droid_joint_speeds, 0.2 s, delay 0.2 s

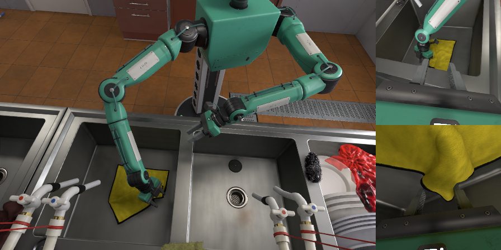R joints 64 65 -102 71 118 -35 122, 597 -530 45, 31 30 -90, -70 71 0, 56. L joints 91 -5 -100 88 87 -25 165, 471 -345 363, -1 -82 -58, -94 21 -28, 40. Torso joints 539. Camera 875 -512 1089, -52 20 -83, 30 95 4

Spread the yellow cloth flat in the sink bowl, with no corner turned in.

[0.01, -0.01, -0.01, 0.03, -0.03, 0.02, 0.05, 0.49, 0.00, 0.00, 0.00, 0.00, 0.00, 0.00, 0.00, 0.64, 0.000]
